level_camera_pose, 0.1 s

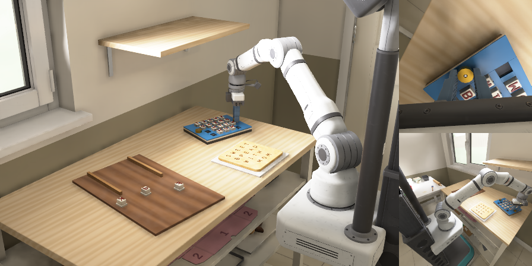R 155 795 1989, 0 100 -1, 10 -1 -100, 26. Base. Camera 834, 0 40 92, 100 0 0
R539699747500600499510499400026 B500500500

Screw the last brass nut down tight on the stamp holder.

R539699747500600499509499400041
